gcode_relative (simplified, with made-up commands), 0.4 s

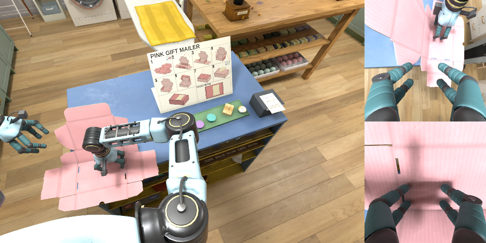R 412 -25 817, 0 0 -100, 6 100 0, 60, tips 19 -39 131, 19 38 131, -19 38 131, -19 -39 131. L 495 184 982, -9 -44 -89, -99 -2 11, 48, tips 19 32 131, 19 -32 131, -19 -32 131, -19 32 131. Base. Camera 26 -212 1627, 53 -17 -83, -27 -96 2

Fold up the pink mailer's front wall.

T1 G91 G1 X0.0 Y0.3 Z0.0 A0.0 B0.0 C0.0 S60.1
T2 G91 G1 X-75.2 Y1.3 Z-37.2 A-6.0 B-21.2 C-9.9 S48.0
